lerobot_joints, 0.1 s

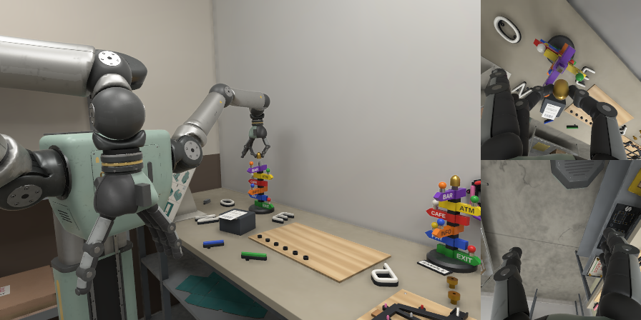R joints -37 142 61 118 -77 38 74, 444 -195 266, 0 0 -100, 0 100 0, 126, tips 0 -75 145, 23 74 147, 0 74 147, -23 74 147. L joints 17 133 -89 54 -59 70 -129, -43 835 298, 1 0 -100, 95 32 1, 18, tips 0 19 144, 23 -88 140, 0 -17 146, -23 -79 145. Torso joints 718. Base. Camera 880 -448 485, -63 77 -13, 78 63 -4
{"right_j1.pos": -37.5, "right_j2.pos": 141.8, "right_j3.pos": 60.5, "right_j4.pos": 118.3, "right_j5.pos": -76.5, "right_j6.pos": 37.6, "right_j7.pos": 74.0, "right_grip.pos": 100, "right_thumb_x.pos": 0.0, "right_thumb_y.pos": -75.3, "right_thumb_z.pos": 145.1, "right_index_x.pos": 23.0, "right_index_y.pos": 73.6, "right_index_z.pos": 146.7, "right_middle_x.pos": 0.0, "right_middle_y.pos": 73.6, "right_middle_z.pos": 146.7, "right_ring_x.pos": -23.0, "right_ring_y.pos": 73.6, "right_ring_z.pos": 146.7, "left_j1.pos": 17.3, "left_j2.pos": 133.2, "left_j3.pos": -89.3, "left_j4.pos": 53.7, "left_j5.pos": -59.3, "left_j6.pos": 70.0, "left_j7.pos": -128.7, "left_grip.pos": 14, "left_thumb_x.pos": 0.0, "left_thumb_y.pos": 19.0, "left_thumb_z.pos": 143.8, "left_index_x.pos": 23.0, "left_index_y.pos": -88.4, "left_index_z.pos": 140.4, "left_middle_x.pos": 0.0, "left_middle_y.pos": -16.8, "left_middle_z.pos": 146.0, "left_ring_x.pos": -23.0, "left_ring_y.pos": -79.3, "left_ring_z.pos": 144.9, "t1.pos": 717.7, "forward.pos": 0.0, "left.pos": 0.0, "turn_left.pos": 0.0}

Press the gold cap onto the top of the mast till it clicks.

{"right_j1.pos": -37.5, "right_j2.pos": 141.9, "right_j3.pos": 60.5, "right_j4.pos": 118.3, "right_j5.pos": -76.5, "right_j6.pos": 37.6, "right_j7.pos": 74.1, "right_grip.pos": 100, "right_thumb_x.pos": 0.0, "right_thumb_y.pos": -75.3, "right_thumb_z.pos": 145.1, "right_index_x.pos": 23.0, "right_index_y.pos": 73.6, "right_index_z.pos": 146.8, "right_middle_x.pos": 0.0, "right_middle_y.pos": 73.6, "right_middle_z.pos": 146.8, "right_ring_x.pos": -23.0, "right_ring_y.pos": 73.6, "right_ring_z.pos": 146.8, "left_j1.pos": 17.8, "left_j2.pos": 133.1, "left_j3.pos": -89.5, "left_j4.pos": 53.6, "left_j5.pos": -59.3, "left_j6.pos": 69.3, "left_j7.pos": -128.5, "left_grip.pos": 2, "left_thumb_x.pos": 0.0, "left_thumb_y.pos": -12.4, "left_thumb_z.pos": 126.8, "left_index_x.pos": 23.0, "left_index_y.pos": -89.2, "left_index_z.pos": 139.6, "left_middle_x.pos": 0.0, "left_middle_y.pos": 29.0, "left_middle_z.pos": 114.4, "left_ring_x.pos": -23.0, "left_ring_y.pos": -79.0, "left_ring_z.pos": 145.0, "t1.pos": 717.7, "forward.pos": 0.1, "left.pos": 0.0, "turn_left.pos": 0.0}
